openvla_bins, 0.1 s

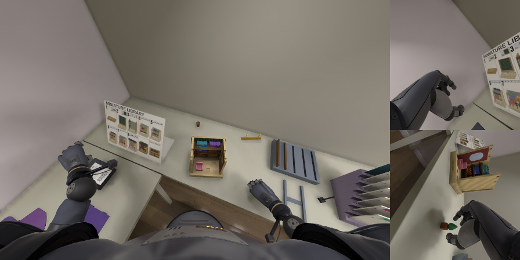R 306 282 647, 31 1 95, -79 -56 26, 20, tips 15 22 124, 15 72 125, 6 44 74, -10 40 66, -22 39 59. L -477 91 566, -45 1 89, 45 86 22, 28, tips 14 -18 124, 15 -76 126, 6 -44 74, -10 -40 66, -21 -39 60. Base. Head 0 52. Camera 722, 0 -61 -79

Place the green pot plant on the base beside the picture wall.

128 128 129 128 128 128 54 128 128 128 128 128 128 128 128 128 128 128 128 128 128 128 128 128 128 128 128 128 73 128 128 128 128 128 128 128 128 128 128 128 128 128 128 128 128 128 128 128 128
